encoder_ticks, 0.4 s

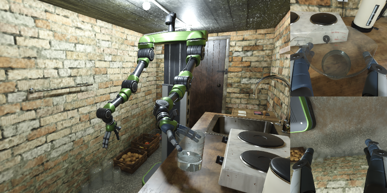R joints 0 42 30 0 -111 0, 601 -221 803, 0 0 -100, 100 0 0, 126, tips 0 -75 146, 12 74 147, -12 74 147. L joints -1 50 30 110 34 7, 843 380 1015, 23 87 -45, 97 -25 0, 126, tips 0 72 145, 12 -71 147, -12 -71 147. Torso joints 689. Camera 1546 558 1326, -87 -47 -16, -47 88 -1
2048,2520,2384,2048,785,2048,126,0,-75,146,12,74,147,-12,74,147,2031,2612,2389,3298,2431,2131,126,0,72,145,12,-71,147,-12,-71,147,689

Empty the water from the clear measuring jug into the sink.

2048,2520,2385,2048,785,2048,126,0,-75,146,12,74,147,-12,74,147,2031,2612,2389,3299,2432,2129,124,0,73,146,12,-72,147,-12,-65,147,689
